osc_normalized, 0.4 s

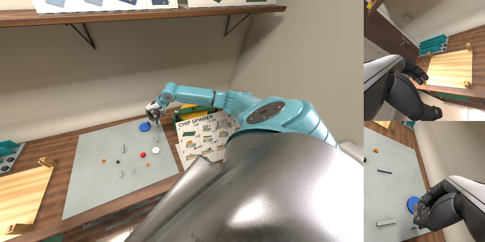R 508 -316 196, 0 0 -100, 93 36 0, 8, tips 15 35 125, 24 59 125, 6 58 125. L 412 401 463, 0 0 -100, -97 -26 0, 60, tips 15 -9 125, 23 -84 126, 7 -85 126. Base. Head -49 48. Camera 74 -59 703, 45 -51 -74, -75 -66 0

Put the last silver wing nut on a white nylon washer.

[-0.066, -0.539, 0.216, -0.002, -0.007, 0.288, 1.00, 0.000, 0.000, 0.000, 0.000, 0.000, 0.000, 0.000, 0.000, 0.000, 0.000, 0.000, 0.000, 0.000, 0.000, 0.000, -0.25, 0.000, 0.000, 0.000, 0.000, 0.000, 0.000, 0.000, 0.000, 0.000, 0.000, 0.000, 0.000, 0.000, 0.000]
